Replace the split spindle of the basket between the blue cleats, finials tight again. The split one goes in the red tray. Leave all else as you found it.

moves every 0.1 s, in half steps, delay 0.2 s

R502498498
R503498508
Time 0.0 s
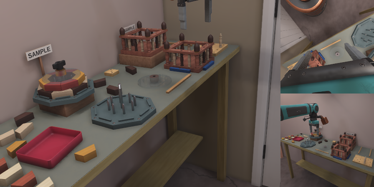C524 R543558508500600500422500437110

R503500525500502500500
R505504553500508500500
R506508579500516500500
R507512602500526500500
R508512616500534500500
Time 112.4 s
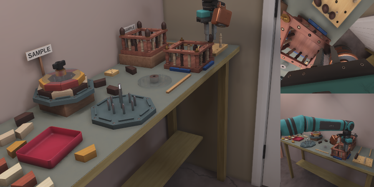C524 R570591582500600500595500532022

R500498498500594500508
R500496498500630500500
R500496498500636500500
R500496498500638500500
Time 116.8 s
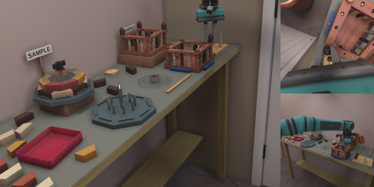C524 R570591583500600500401500487022

R500496498500362502500
R498498498500362502500
R498498498500362502500
R498496498500362500500
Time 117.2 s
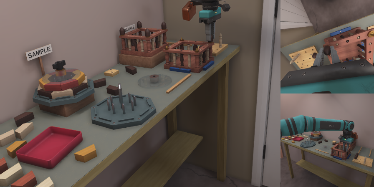C524 R570591582500600500443500418022

R499496496500362500500
R499496496500364500500
R499498496498364500500
R498498498498362500500
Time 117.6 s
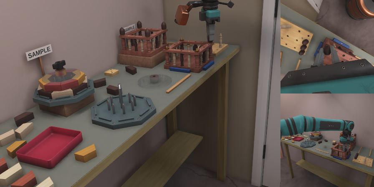C524 R570591583500600501523501403022

R498498498498362500500
R498496498500362500500
R500496498500362500500
R500498496500370500500
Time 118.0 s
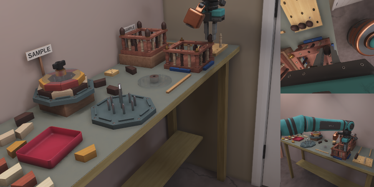C524 R570591583500600500588500452022

R500498496500408500500
hold
hold
hold
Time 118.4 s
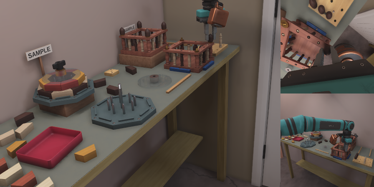C524 R570591582499600500597501526022

R500498498500500500500
R500498498500506500510
R500498498500546500508
R500498498500592500500
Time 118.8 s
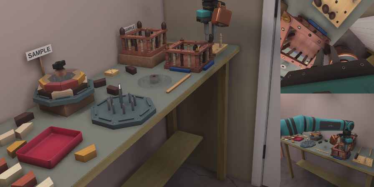C524 R570591582500600500595500531022

R500496498500624500500
R500496498500636500500
R500496498500638500500
R500498498500638500500
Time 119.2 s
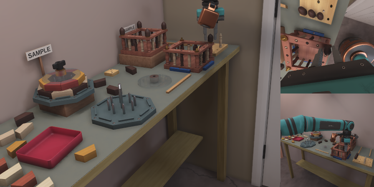C524 R570591582500600500598500479030

R500498498500638502500
R500498498500638502500
R502498498500638500500
R502498498500638500500
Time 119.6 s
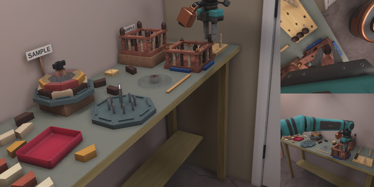C524 R570591582500600500549500413030

R500498498502638500500
R500496498502638500500
R500496496502638500500
R500498498500638500500
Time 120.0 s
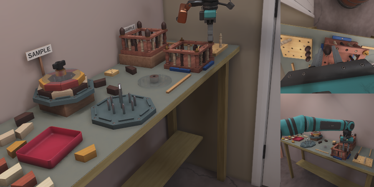C524 R570591582500600499478499402030

R500498498500638500500
R500498498500636500500
R500496498500636500500
R500496498500638500500
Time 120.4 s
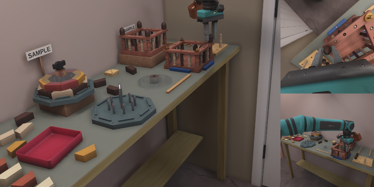C524 R570591582500600500408499460030

R500498498500638498500
R500498498500638498500
R500498498500638498500
R500498498500638500500
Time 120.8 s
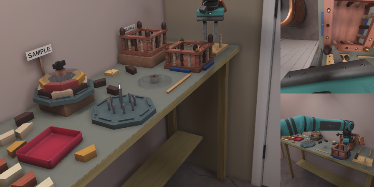C524 R570591582500600500409500541030

R500498498500638500500
R500498498500638500500
R500496498500638500500
R500496498500630500500
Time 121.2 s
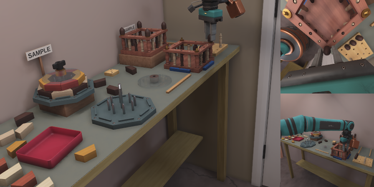C524 R570591582500600500470500595030

R502496498498590500500
R502498498498546500500
hold
hold
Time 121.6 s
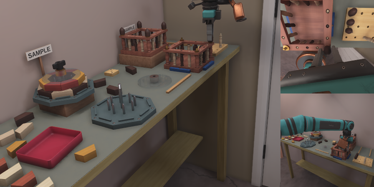C524 R570591582500600500538500593030

hold
R500498498500452500470
R500498498500406500500
R500498498502370502500
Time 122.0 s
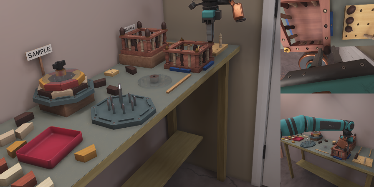C524 R570591582500600500539500592026

R500498498502364502500
R500498498502362500500
R500498498500362500500
R500498498500362500500
